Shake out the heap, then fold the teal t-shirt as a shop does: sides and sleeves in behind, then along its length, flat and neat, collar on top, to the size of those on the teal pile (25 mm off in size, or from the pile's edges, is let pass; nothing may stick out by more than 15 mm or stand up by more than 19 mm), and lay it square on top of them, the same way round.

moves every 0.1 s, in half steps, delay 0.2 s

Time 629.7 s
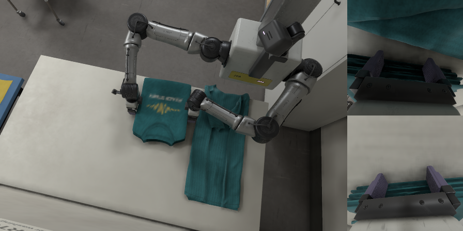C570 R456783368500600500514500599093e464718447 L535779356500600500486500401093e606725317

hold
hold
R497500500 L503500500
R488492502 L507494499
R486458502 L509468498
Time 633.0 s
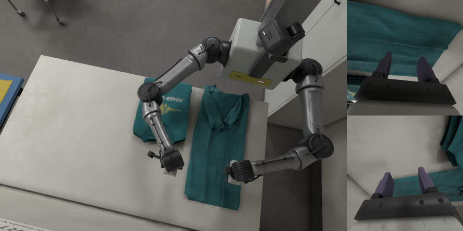C570 R507762280500600501521499598059e481730358 L575761271500600501479501402060e653717296

R553518426500500500497 L523522425499500498497
R554520428 L522522424
R551520427 L517522425500500500497
R546518434 L515522432
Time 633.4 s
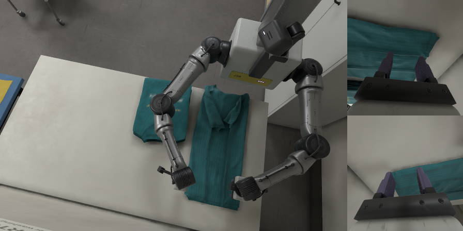C570 R519766265500600501521499598053e495729344 L580765255500600501478501402054e651720296

R541516444 L513520441
R527512461 L509514458
R516508476497500500503 L502510475
R505504490 L498504488
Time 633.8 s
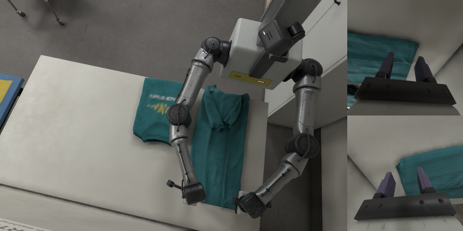C570 R528769251500600501521499598053e514729333 L584770241500600501479501402051e642723298

L497502497
hold
R500500500500500500494
hold
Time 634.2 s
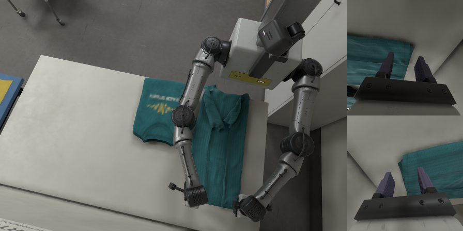C570 R529770250501600500521500598056e519728330 L584770239500600501478501402051e638723299

R500500500
R500500500500500500504
hold
hold
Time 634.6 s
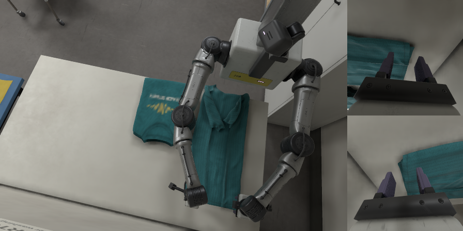C570 R529770249501600500521500598050e519728330 L584771238500600501479501402051e638723299

R500506497 L499502498500498503503
R499512496501500502500 L499506496500498506497
R499522493 L499512493502500509500
R501530492503500500496 L498518491503500513493
R499534493 L496524493503500516500
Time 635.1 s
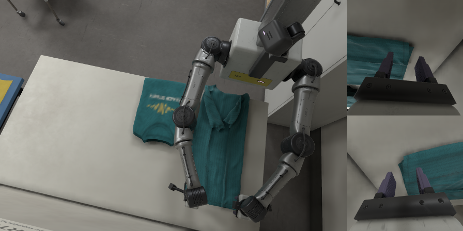C570 R529772249500600501521499598050e520729330 L584771238497600501479500402053e638724299

R499532496 L498528494502500514500
R499530498500500500506 L497530497502500509500
R498528501 L497532500
R498524501 L497528500
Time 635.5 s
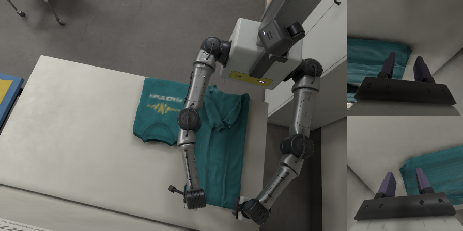C570 R529779247500600502521498598046e525731328 L583777236487599503479500402046e640727299

R500520500 L500524500
R502512499 L502518499
R503508500 L502512499
R501504504 L501506504500500497500
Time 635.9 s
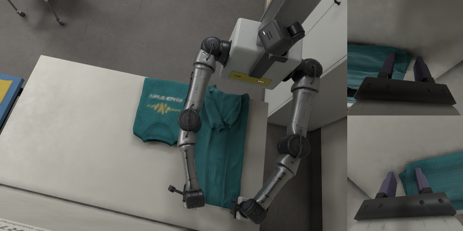C570 R529784248500600502521498598046e526734328 L583782236487599503479501402046e638731300

R501502510503500500500 L501502510503500495500
R502504514 L503502513503500492500
R503504513504500499500 L503502513502500493500
L502502509502500496500
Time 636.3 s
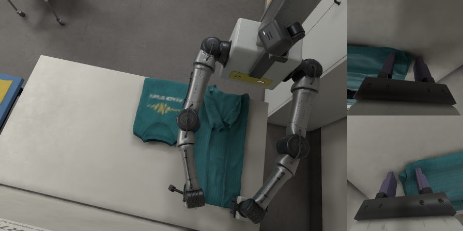C570 R530784249500600503521497598046e525734329 L583783237489599505479502402046e638732300

R503502503
hold
hold
hold
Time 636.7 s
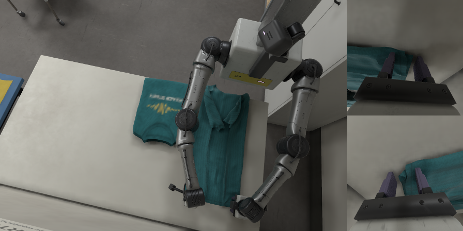C570 R530784250501600504521495598046e523735329 L583784239492600506479504402046e638732300

hold
hold
L500502503
hold
L501502502
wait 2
R502502506500500500495 L502502506500500497494
R502502512500500500488 L503502510499500496487
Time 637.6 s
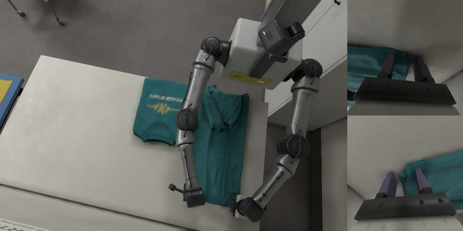C570 R530784250501600505521495598046e523735330 L583784239492600506479504402046e638732300

R502502512502500499500 L502502512502500496500
R501502510503500500485 L502502512503500497482
R501502507503500500500 L501502507e505492496
R501502507503500500493e494496502 L502502506502500496493e503494500
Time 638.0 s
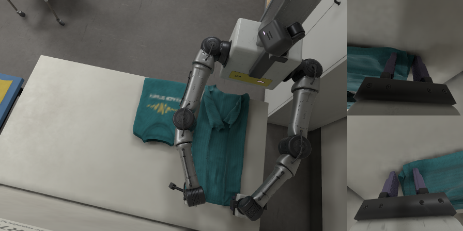C570 R530784252501600505521495598034e521736331 L584784240495600506479505402035e640732299

R502502509504500499500 L502502509503500497500e499500498
R501502510504500499493 L502504512504500499493
R502504509506500498500 L502502509506500498500
R502502509506500498495 L502502509507500499493
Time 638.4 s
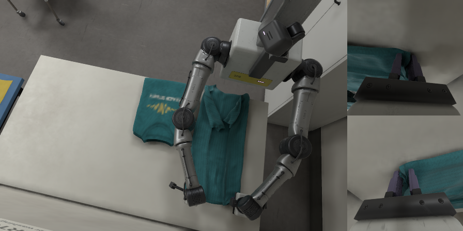C570 R530784253501600507521493598019e520735331 L584784242496600508480507402019e640731299

R502502509507500499500 L501502507507500499500
R502504509 L502504509
R504502507 L502504509
R501502507 L502502509
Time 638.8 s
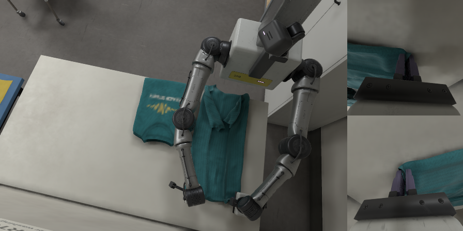C570 R531784254502599512521488597008e521735330 L584784243497599512480511403007e639731300

hold
R501502504
hold
hold
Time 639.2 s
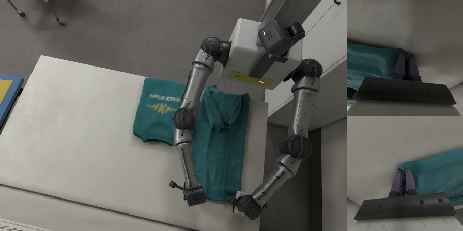C570 R531784255502599512521487597008e520735331 L584783244498599513480512403007e640731299

hold
R500500503497500500500 L501500502497502500500
R500494503493500501500 L501498502493502498500
R501486507487500503500 L501490504487500498500
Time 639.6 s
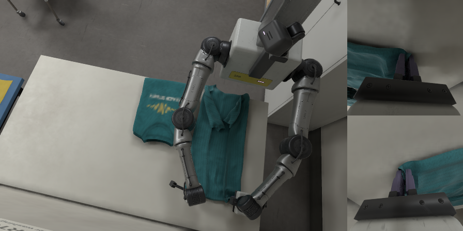C570 R531784256502599512521487597008e519736331 L584783244498599513480512403007e640731299

R503478510483500504500 L501480510482500497500
R503472516480500504500 L503472513479500500500
R504468520480500504495 L504468520479500503500
R506462529480500504500 L508462528479500503500
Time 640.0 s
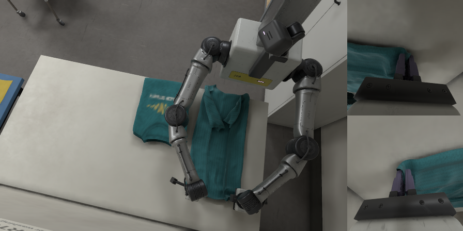C570 R531780257500600502521498598006e512736335 L585780246500600502479502402006e646729297

R507458536480500504500 L510460536480500504500e560466491
R507458539481500503500e448484534 L510458539483500504500
R507462536486500502500 L510460539487500503500
R505470527491500502500 L506468529491500502500
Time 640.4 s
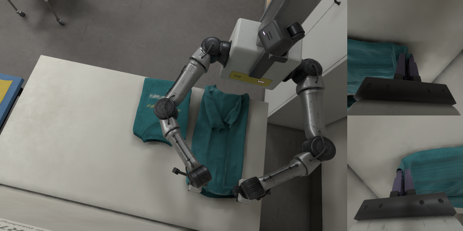C570 R533772264496599486521514597004e499735342 L586772252497599486479486403006e659723295

R503482519496500501500 L504480517493500501500
R502490509497500500500 L502492509
hold
hold
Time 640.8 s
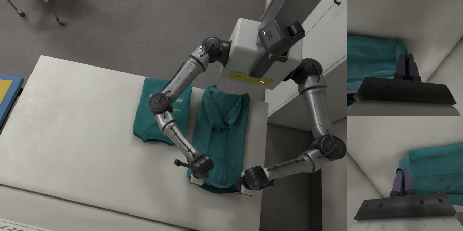C570 R534766269495598480521520596004e493732347 L588766258496598479479478405006e666718295

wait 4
L500498497
hold
hold
hold
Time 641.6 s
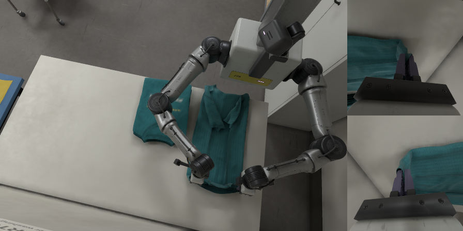C570 R534766269496598480521521596004e492732347 L588766258496598479480479404006e666718295

R501492507498500501500 L501492507498500501500
R503484516496500501500 L504482517496500501500
R506470529491500502500 L508470530493500501500
R509460542488500502500 L508460540490500503500
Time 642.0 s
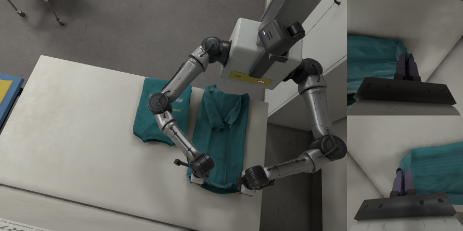C570 R534766270495598480521521596004e492732347 L588766258495598479480478405006e667718295

R509452548488500502500 L509454548488500502500
R509452548488500502500 L511454546488500502500
R511454546488500502500 L511452546488500502500
R511454546488500502500 L511452546490500503500
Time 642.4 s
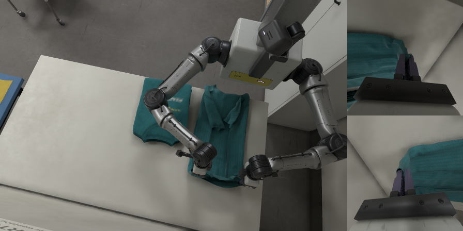C570 R536758278494596472520529594004e487730352 L589758266494596472480471406006e672713295

R511454546488500502500 L511454546488500502500
R511454546488500502500 L509454545488500502500
R509454545488500502500 L508454546488500502500
R509452545490500503500 L511454546490500503500e511464509
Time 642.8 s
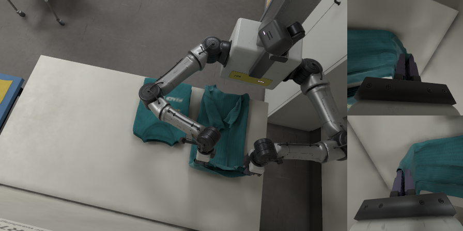C570 R537749286492593465520536591004e482726356 L591749275492593465481464409006e677707297

R511454546490500503500 L511454546491500502500
R512456548488500502500 L511454546490500501500
R509454548488500502500 L509454548488500502500
R509456548490500503500e490472513 L510456549488500502500
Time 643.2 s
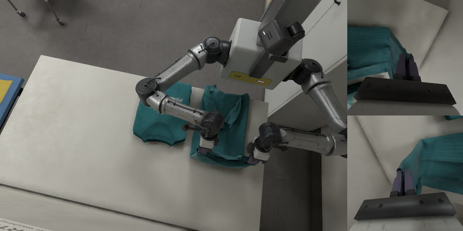C570 R540739296490590457519544588004e479722360 L594739285490590457481456412006e680700298

R512458548487500503500e489462518 L510458549488500502500
R512460551487500503500e488450523 L510460549487500503500
R511460553487500503500e488454523 L512460551487500503500
R510462552487500503500e491454523 L511462553487500503500
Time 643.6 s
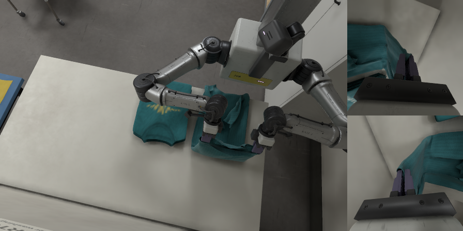C570 R542728308488585448518553583004e477716363 L596728296489585448482447417006e680693301

R511466546488500502500e494452524 L510466549488500502500
R511470541490500501500e496460520 L508472540490500501500
R508480530493500501500 L508480528493500501500
R504488517496500501500 L504488517496500501500
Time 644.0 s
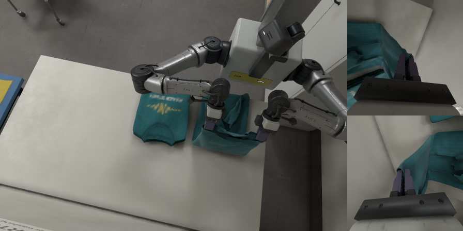C570 R544720319487579440517562577004e475706368 L598720307487579440484439423006e680686303

R501494507 L502494509
hold
hold
hold
